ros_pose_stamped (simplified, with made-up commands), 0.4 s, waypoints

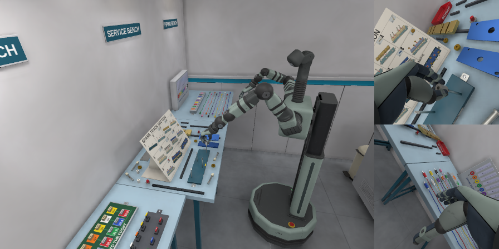R 437 -374 149, -1 -1 -100, 90 43 -1, 81, tips 13 -10 103, 18 89 104, 3 90 105, -11 90 102. L 546 340 100, 0 0 -100, -100 8 0, 9, tips 13 -28 105, 20 -48 105, 5 -51 105, -9 -36 47. Base. Camera 148 1378 842, 40 -78 -48, -90 -43 -6
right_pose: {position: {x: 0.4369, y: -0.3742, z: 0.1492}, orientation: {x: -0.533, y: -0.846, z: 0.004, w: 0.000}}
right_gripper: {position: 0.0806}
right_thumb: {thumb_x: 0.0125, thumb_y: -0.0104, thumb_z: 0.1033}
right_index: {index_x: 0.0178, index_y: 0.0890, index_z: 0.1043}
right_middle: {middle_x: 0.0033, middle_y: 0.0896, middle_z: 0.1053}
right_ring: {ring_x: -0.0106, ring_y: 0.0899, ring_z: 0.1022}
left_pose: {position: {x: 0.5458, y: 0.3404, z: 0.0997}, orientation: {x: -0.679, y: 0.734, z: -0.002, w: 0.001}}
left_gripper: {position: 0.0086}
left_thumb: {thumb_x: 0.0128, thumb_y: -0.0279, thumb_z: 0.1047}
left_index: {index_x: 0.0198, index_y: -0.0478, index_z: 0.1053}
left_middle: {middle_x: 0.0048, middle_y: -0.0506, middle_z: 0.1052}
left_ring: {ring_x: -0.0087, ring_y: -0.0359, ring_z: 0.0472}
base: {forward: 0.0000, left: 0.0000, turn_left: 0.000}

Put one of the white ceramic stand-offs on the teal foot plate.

right_pose: {position: {x: 0.4368, y: -0.3744, z: 0.1491}, orientation: {x: -0.533, y: -0.846, z: 0.004, w: 0.001}}
left_pose: {position: {x: 0.5462, y: 0.3405, z: 0.0952}, orientation: {x: -0.679, y: 0.734, z: -0.002, w: 0.001}}
left_gripper: {position: 0.0000}
left_thumb: {thumb_x: 0.0119, thumb_y: -0.0379, thumb_z: 0.1017}
left_index: {index_x: 0.0190, index_y: -0.0434, index_z: 0.1037}
left_middle: {middle_x: 0.0052, middle_y: -0.0458, middle_z: 0.1034}
left_ring: {ring_x: -0.0087, ring_y: -0.0355, ring_z: 0.0480}
